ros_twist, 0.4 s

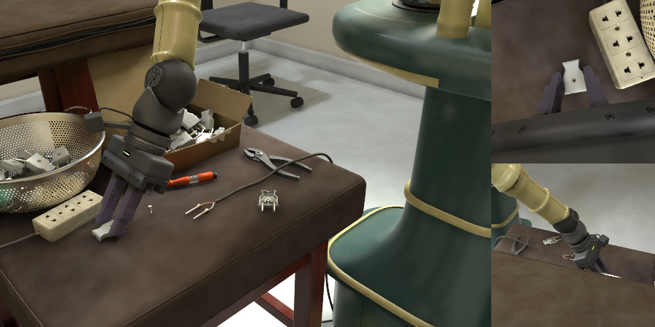R 189 618 18, 0 58 -82, 100 0 0, 30. Camera -411 884 464, 65 -58 -49, -68 -74 -2

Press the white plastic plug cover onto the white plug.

twist: {linear: {x: -0.002, y: -0.001, z: 0.005}, angular: {x: 0.00, y: 0.00, z: -0.01}}
gripper: {position: 0.000}
